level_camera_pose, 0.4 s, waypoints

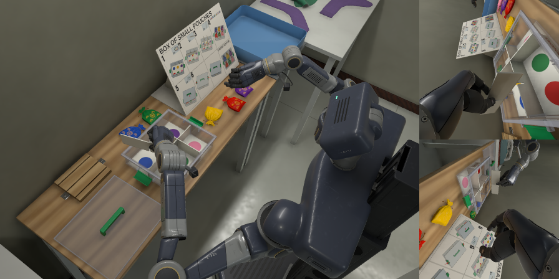R 159 892 968, -64 57 51, -62 0 -78, 25, tips 15 19 124, 15 74 125, 6 44 74, -10 40 66, -22 39 60. L -110 948 684, -57 77 28, -28 14 -95, 0, tips 16 -41 124, 17 -54 125, 6 -45 63, -10 -43 56, -22 -42 51. Base. Camera 1086, 7 79 60, 100 -9 0
R540723492436557551438500422025t500500500i500500500m500500500r500500500l500500500 L472737421443577528472514405000t500500500i500500500m500500500r500500500l500500500 B500500500

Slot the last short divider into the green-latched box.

R540723492436557551438500422024 L483738423452578541450514415000t502491497i502509497m500500501
